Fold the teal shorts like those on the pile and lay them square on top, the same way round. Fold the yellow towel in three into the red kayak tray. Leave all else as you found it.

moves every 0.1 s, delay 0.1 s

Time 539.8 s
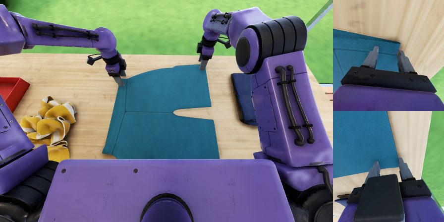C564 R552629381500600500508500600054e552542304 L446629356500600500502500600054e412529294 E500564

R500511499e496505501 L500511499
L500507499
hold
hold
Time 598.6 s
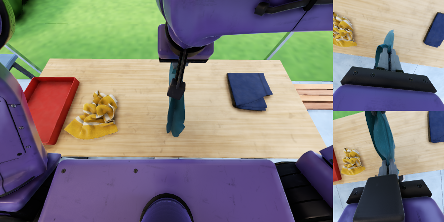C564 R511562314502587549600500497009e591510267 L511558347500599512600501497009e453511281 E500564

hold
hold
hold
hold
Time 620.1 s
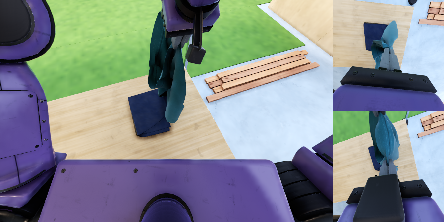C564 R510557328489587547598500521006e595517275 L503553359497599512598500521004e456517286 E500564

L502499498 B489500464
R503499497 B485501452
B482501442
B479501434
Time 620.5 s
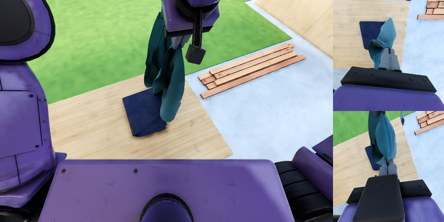C564 R510557327490587547598500521006e597517271 L503553359498599512598500521004e458517286 E500564

L501499499 B477501427
L500499499 B475502421
R500499499 B474502417
B473502417
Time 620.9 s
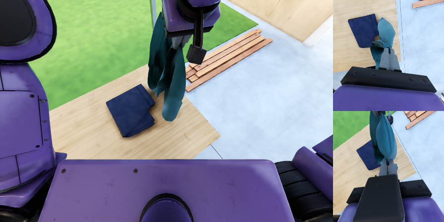C564 R510557327489587547598500521006e597517270 L504553359497599512598500521004e459517286 E500564

B474502419
R500499499500501500500 B475502422
R498499499 B477502428
B480501436
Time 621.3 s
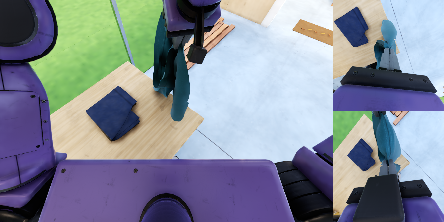C564 R510556328489587547598501521006e595517275 L504553359497599512598500521004e456517287 E500564

B483501445
B486501455
L498500501 B489501466
B494500480
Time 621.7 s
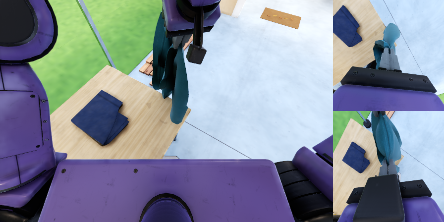C564 R510556328489587547598501521006e595517274 L504553359497599512598500521004e457517287 E500564

R498500501 L497500501 B497500492
R497501501 L496500502 B494500498
B485500500
B474500500
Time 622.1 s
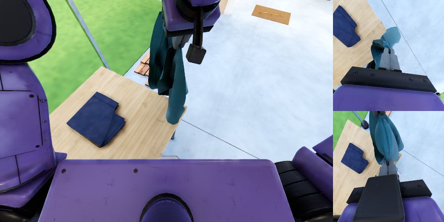C564 R510556327489587547598501521006e595516274 L503553359497599512598500521004e456517286 E500564

B463500501
R501496492 B454500501
B446500501
B439500501
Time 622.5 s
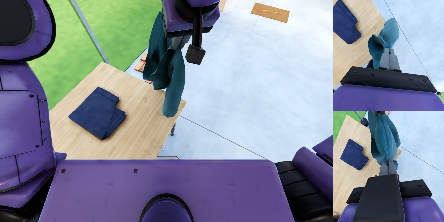C564 R510557327489587547598501521006e594516272 L503553359497599512598500521004e456517283 E500564

B434500501
B430500501
B427500501
B425500501
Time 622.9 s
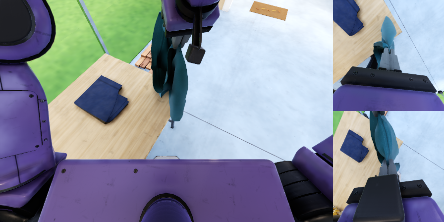C564 R510557327490588547598501520006e595516274 L503553359497599512598500521004e456517286 E500564

B426500500
B428500500
R499500501500499500500 B432500500
B437500500
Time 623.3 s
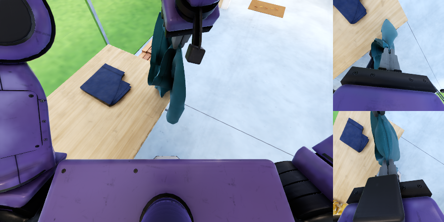C564 R510556328490587548598501521006e595516276 L503552359497599512598500521004e456517287 E500564

B444500500
B451500500
B460500500
B469500500
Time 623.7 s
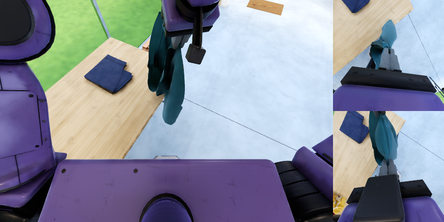C564 R510556328489587548598501521006e595517274 L503552359497599512598500521004e456517286 E500564

B480500500
B490500500
B497500503
B500500510
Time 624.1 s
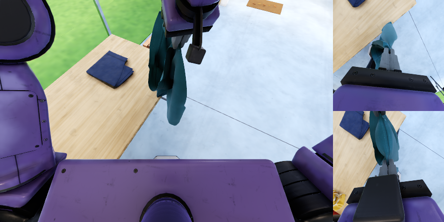C564 R510556328489587548598501521006e595517276 L503552359497599512598500521004e456517288 E500564

B501500520
B501500530
B500500540
L497499498 B500500549
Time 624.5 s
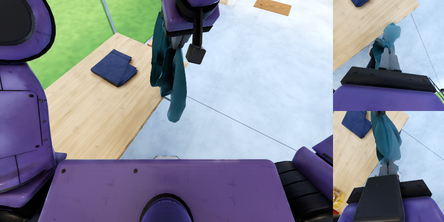C564 R510557328489587547598501521006e594517275 L503553359497599512598500521004e456517286 E500564

B500500557
R498500500 B500500565
B500500571
L498499499 B500500577
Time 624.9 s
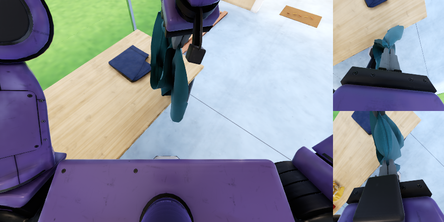C564 R510557328489587547598501521006e595517275 L503553359497599512598500521004e456517286 E500564

B500500581
B500500585
B500500587
B500500588
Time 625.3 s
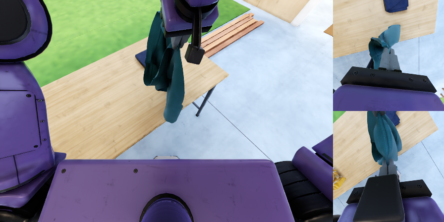C564 R509557328489587547598501521006e595516275 L503553359497599512598500521004e456516286 E500564

B500500588
B500500587
B499500585
B499500582
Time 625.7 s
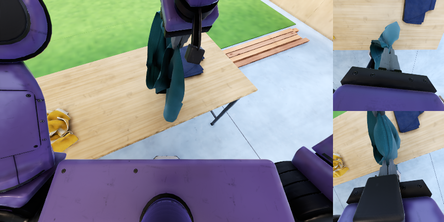C564 R509557328489587547598501521006e593516277 L503553359497599512598500521004e454516285 E500564

B500500577
B500500572
B500500565
B500500558
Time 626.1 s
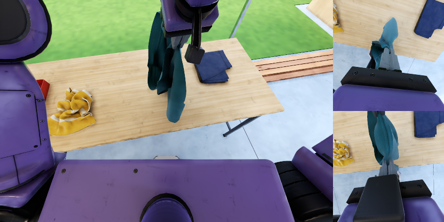C564 R509557328489587547598500521006e595516275 L503553359498599512598500521004e456516286 E500564

R501499499 L501499499 B500500549
B500500541
L502499499 B500500532
R502499499 B500500522
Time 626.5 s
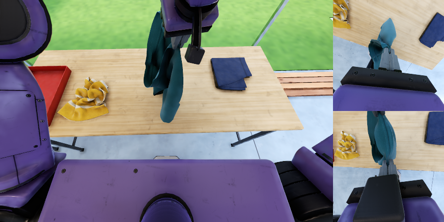C564 R509557328489587547598500521006e595516275 L503553359498599512598500521004e456516286 E500564

B500500512
L502499499
R502500499 L502499499
hold
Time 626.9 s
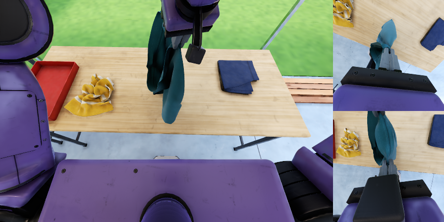C564 R510556328489587547598501521006e595517275 L503553359498599512598500521004e456517286 E500564

hold
hold
hold
hold
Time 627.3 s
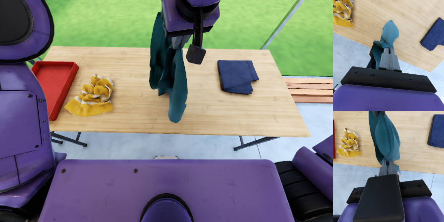C564 R510557328489587547598501521006e595517275 L503553359497599512598500521004e456517286 E500564

hold
hold
hold
hold
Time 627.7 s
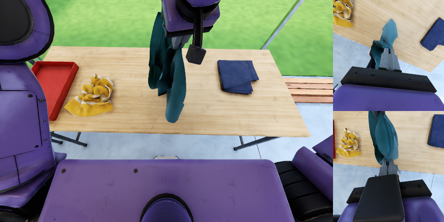C564 R510557328489587547598501521006e595517275 L503553359497599512598500521004e456517286 E500564

hold
hold
hold
hold
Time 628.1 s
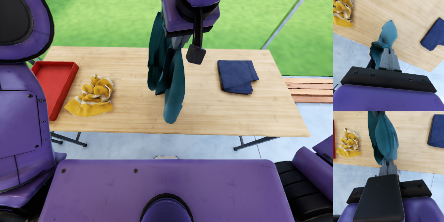C564 R510557328489587547598501521006e595517275 L503553359497599512598500521004e456517286 E500564

hold
hold
hold
hold
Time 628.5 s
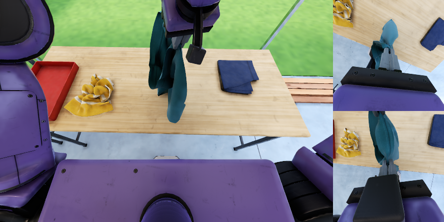C564 R510557328489587547598501521006e595517275 L503553359497599512598500521004e456517286 E500564

hold
hold
hold
hold
